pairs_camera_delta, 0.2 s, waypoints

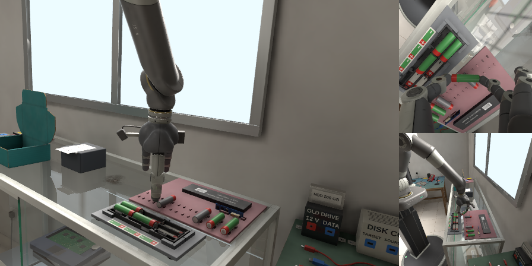R -116 138 743, -10 96 27, -15 -28 95, 61, tips 0 -43 176, 30 111 168, 0 41 178, -30 108 169. Base. Camera 352, 8 -98 -19

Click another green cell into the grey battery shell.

position x=+3 y=+6 z=-37 rotation rx=+2.4 ry=-20.1 rz=-3.3 grip=-15 thumb thumb_x=+0 thumb_y=+4 thumb_z=-1 index index_x=+0 index_y=-1 index_z=+1 middle middle_x=+0 middle_y=-5 middle_z=-1 ring ring_x=+0 ring_y=-2 ring_z=+2 | base forward=+0 left=+0 turn_left=+0.0
